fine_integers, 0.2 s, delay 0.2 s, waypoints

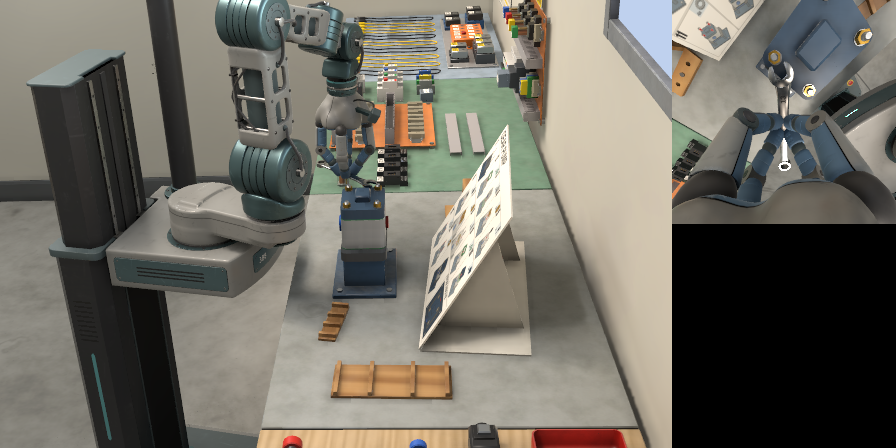R 284 202 995, 0 0 -100, -99 -16 0, 9, tips 0 -15 158, 12 0 159, 0 13 158, -13 0 158. Base. Camera 768 -1436 1713, -27 86 -44, 96 27 -5
28385,20189,99519,23871,-20334,7,850,0,-1458,15762,1191,0,15871,0,1293,15818,-1288,0,15805,0,0,0

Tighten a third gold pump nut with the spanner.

27983,20918,99618,23218,-21148,125,0,0,-25,14958,-1302,0,14340,0,-906,14453,1070,0,14380,-10,1,12
